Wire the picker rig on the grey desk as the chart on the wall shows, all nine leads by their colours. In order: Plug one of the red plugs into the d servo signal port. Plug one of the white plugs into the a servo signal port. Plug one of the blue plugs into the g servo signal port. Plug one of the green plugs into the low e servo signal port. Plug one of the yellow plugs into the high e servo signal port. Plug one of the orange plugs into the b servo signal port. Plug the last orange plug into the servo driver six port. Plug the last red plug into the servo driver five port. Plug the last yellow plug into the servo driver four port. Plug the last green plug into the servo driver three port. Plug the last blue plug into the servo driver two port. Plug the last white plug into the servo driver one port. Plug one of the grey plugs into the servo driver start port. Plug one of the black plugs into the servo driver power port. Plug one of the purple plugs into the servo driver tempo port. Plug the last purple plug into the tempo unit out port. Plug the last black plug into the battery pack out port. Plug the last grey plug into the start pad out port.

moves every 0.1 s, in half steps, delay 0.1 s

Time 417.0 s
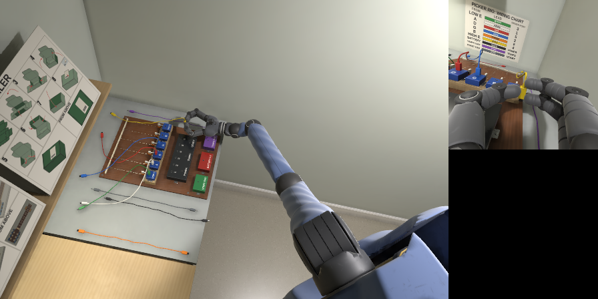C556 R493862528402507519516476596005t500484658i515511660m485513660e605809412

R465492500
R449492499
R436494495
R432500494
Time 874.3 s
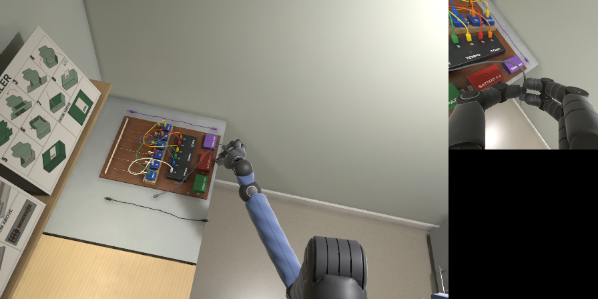C556 R543846482479557580576458550004t500486658i515511660m485513660e611844315

R448514556540466534500
R447518552534456531500
R447522546525450529500
R445526542517448526500
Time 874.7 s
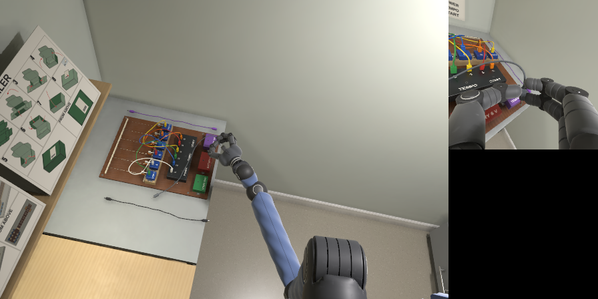C556 R531849495449528582572461558004t500486658i515511660m485513660e617841325

R445530536507446525500
R447534530499446521500
R453536525494448519500e507452648
R454536520489452515500
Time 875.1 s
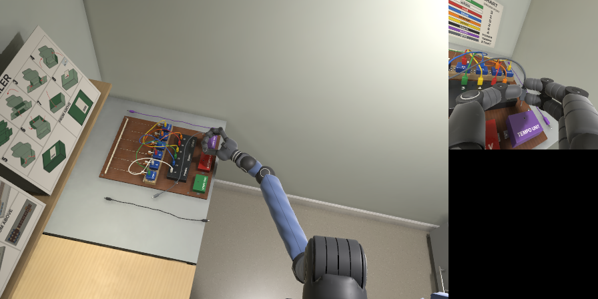C556 R518856503420514558552469579004t500486658i515511660m485513660e622834352

R453536516485456513500
R451536512483460509500
R451532509483464509500
R454522506485470508500
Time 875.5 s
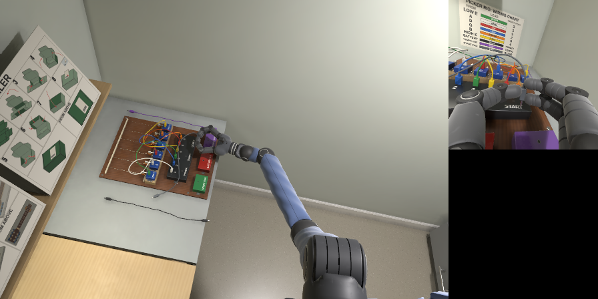C556 R507864507405510531529482594004t500486658i515511660m485513660e617821380

R463514504486476503500
R475506501492484500500
R487498499496492499500
Rt500506497i500495498m500495498
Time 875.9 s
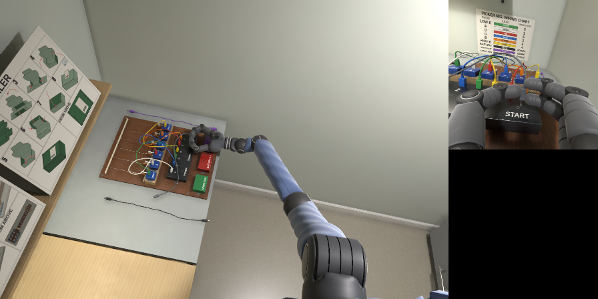C556 R500867508402508517516490598004t500486658i515511660m485513660e611811395

R500496494i500496498
hold
hold
R500496497
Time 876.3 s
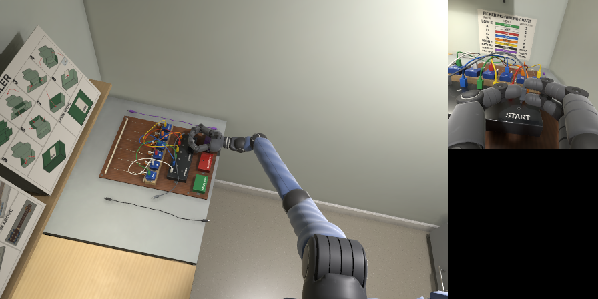C556 R500867508402509516515491598004t500486659i515511660m485513660e611811396

hold
hold
R500494494
hold
hold
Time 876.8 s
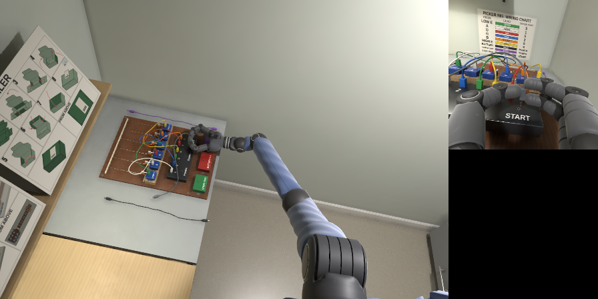C556 R500867508402509516515491598004t500486659i515511660m485513660e611811395

R501498496500500503500
R503502494502502504500
R501506493503502506500
R501506493
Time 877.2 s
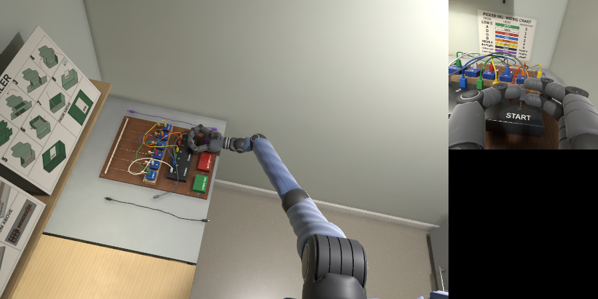C556 R500868508402507517516490598004t500486659i515511660m485513660e610811395

R501500496
R501498496
hold
hold
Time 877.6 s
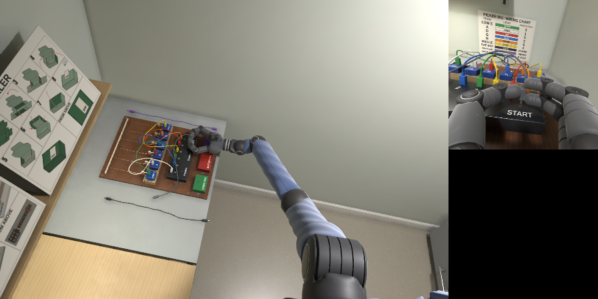C556 R500870507402506517516490598004t500486659i515511660m485513660e609811395

hold
R498496496
R496498496
R496500496
R497500497
R499498499
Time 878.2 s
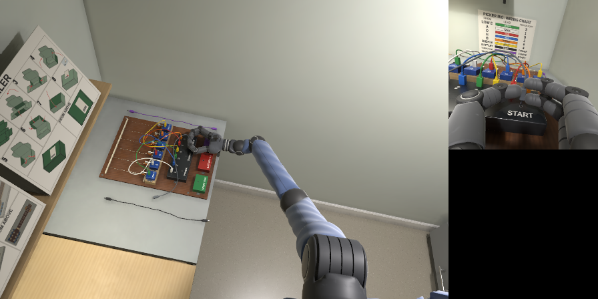C556 R499870507402506517516490598004t500486659i515511660m485513660e608811396

R499498499
R497498497
R503494497i500495498
R504492496
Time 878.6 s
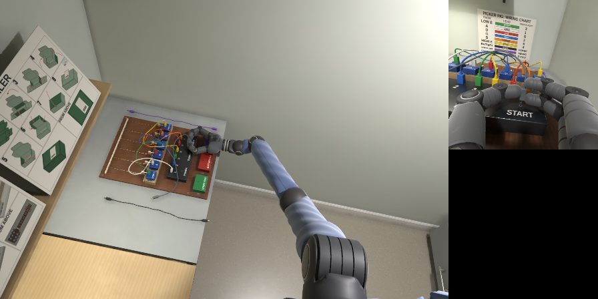C556 R499871508402506517516490598004t500486659i515512660m485513660e608810397

hold
Ri500495497
hold
hold
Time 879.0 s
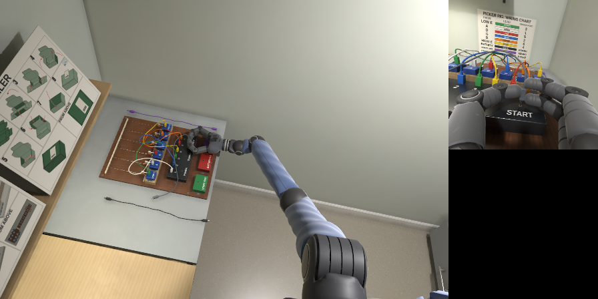C556 R499870508402506517516490598004t500486659i515511660m485513660e608811396

R500494494501498501500t500507496i500494497m500494497
R498496493t500508495m500493497
hold
R500498494
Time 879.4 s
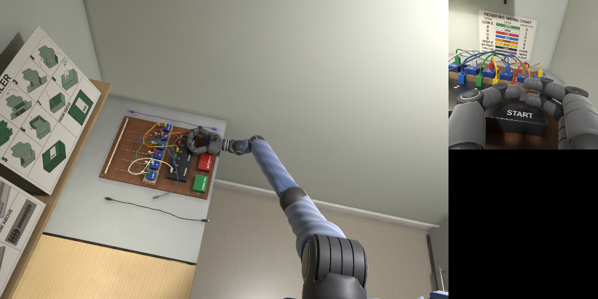C556 R499870507401505516515489598004t500486659i515511660m485513660e608810397

R500498494
R500500494
R501502496t500509495i500493496
R501502496t500510494i500492496m500492496
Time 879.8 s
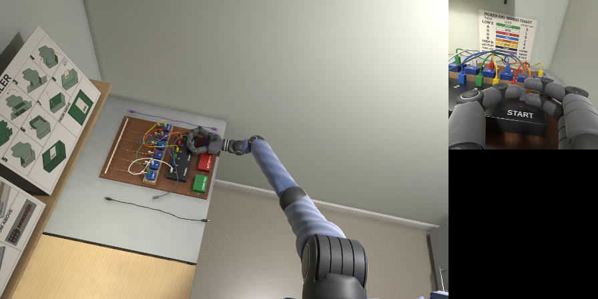C556 R499871507401505516515489598003t500486659i515511660m485513660e607810398

hold
hold
Rt500511493i500491495m500490495
R503502494t500515491i500488493m500488494
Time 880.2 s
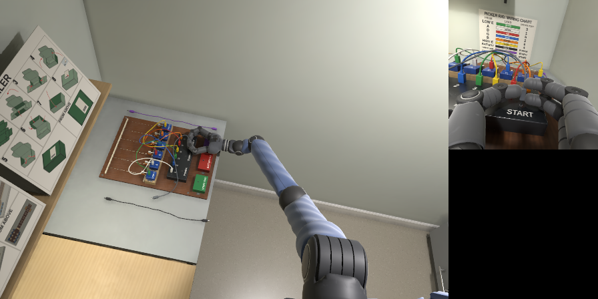C556 R499871507401506516515489598003t500486659i515511660m485513660e607809398

R504504493499500499500m500487494
R504506493500500497500t500515490
R504508493500500497500t500515490i500487493
R505510494498500496500m500487493
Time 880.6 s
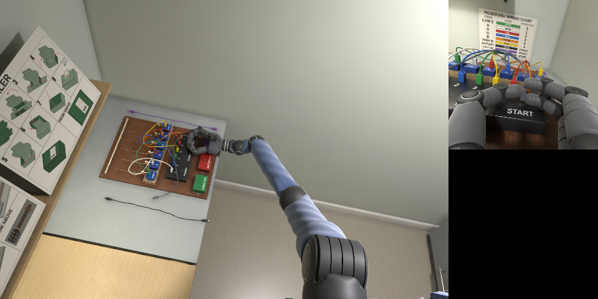C556 R499871507402507516515489598003t500487659i515511660m485513660e607809398

R505512494
R504512493
R504512493
R504514493
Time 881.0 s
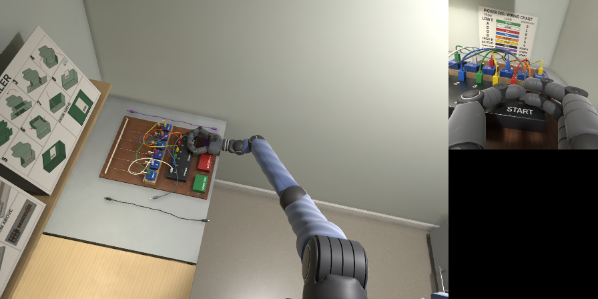C556 R499872508402508516515489598002t500487658i515511660m485513660e607809398

hold
hold
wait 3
R501508493500500500500
R501504493501498501500t500516489i500487493m500486492
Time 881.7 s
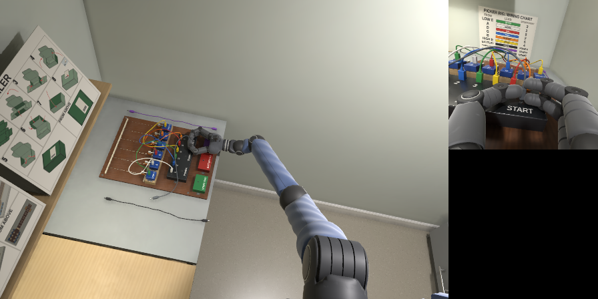C556 R500872508402508516515489598002t500487658i515511659m485513660e607809399

R500500494
R501496496
R500494494t500511493i500492496m500491495
Rt500501498i500501499m500499498
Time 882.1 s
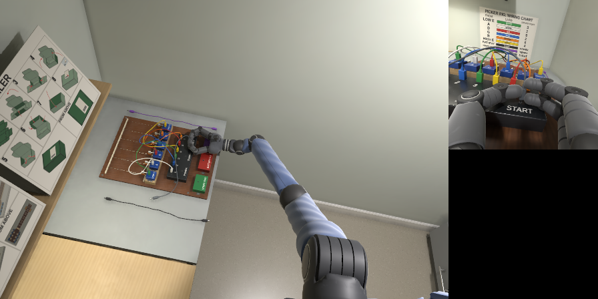C556 R500872508401507515514489598002t500487658i515511659m485512660e607809399

Rt500494500i500507501m500505500
Rt500493500i500508501m500506499
Rt500494501i500507502
Ri500503501
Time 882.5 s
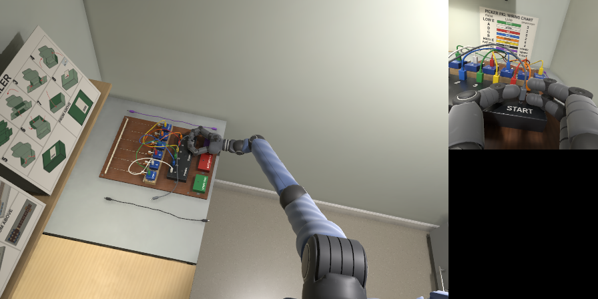C556 R500872508401507515514489598015t500480658i515518660m485518660e608809399

Rt500500501
Rt500501500m500500501
R500490494496500499500
R500486494494502497500
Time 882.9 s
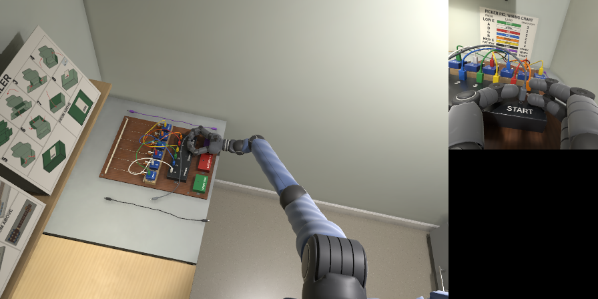C556 R499872508401508515514490598016t500480659i515519660m485519660e608809398

R500488494m500499500
Ri500499500
hold
Rt500504500i500495500m500495500
